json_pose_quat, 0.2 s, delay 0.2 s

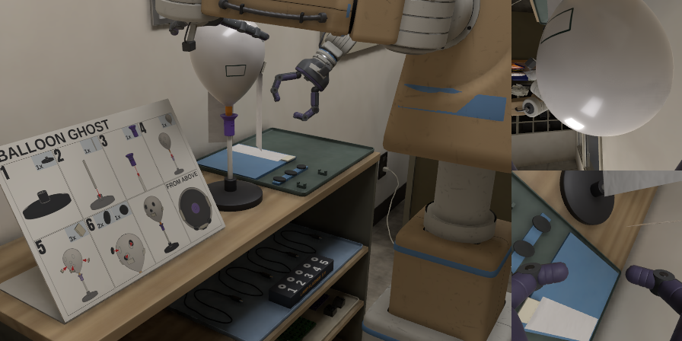R 514 -197 183, 31 63 -71, 63 41 65, 50, tips 0 -33 132, 0 33 132. L 533 39 390, 22 -82 -52, 97 26 0, 126, tips 0 101 126, 0 -103 129. Base. Camera -241 1013 560, 53 -77 -36, -82 -57 0
{"right": {"position": [0.514, -0.197, 0.183], "rotation": [0.012, 0.383, 0.841, 0.383], "gripper": 0.050, "thumb": [0.000, -0.033, 0.132], "index": [0.000, 0.033, 0.132]}, "left": {"position": [0.533, 0.039, 0.390], "rotation": [0.389, 0.530, 0.693, -0.298], "gripper": 0.126, "thumb": [0.000, 0.101, 0.126], "index": [0.000, -0.103, 0.129]}, "base": [0.000, 0.000, 0.000]}

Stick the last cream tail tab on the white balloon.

{"right": {"position": [0.528, -0.243, 0.132], "rotation": [0.122, 0.210, 0.931, 0.272]}, "left": {"position": [0.547, 0.064, 0.386], "rotation": [0.364, 0.614, 0.584, -0.386], "thumb": [0.000, 0.102, 0.125]}}
